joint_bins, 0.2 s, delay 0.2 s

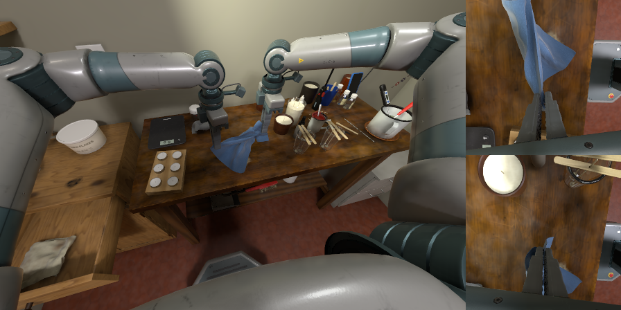R joints 111 47 -111 111 -79 80 -24, 564 -261 259, 0 0 -100, -100 9 0, 4. L joints 99 9 -94 100 99 -86 10, 527 -60 259, 0 1 -100, -99 -17 0, 8. Torso joints 710. Base. Head -14 50. Camera 130 -21 677, 62 -16 -77, -25 -97 0

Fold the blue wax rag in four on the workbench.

124 123 129 117 128 128 122 0 126 128 128 115 126 127 116 11 128 128 128 128 128 128
